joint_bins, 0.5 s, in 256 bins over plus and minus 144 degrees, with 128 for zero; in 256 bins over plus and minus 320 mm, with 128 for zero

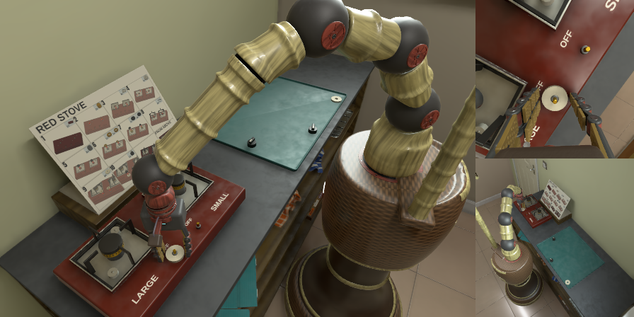R joints -40 33 27 71 0 49 112, 550 444 91, 0 0 -100, -95 -32 0, 56. Torso joints 257. Base. Camera 245 816 816, 24 -70 -67, -95 -31 -2

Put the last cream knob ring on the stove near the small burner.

128 126 127 129 128 130 127 121 128 128 128 128
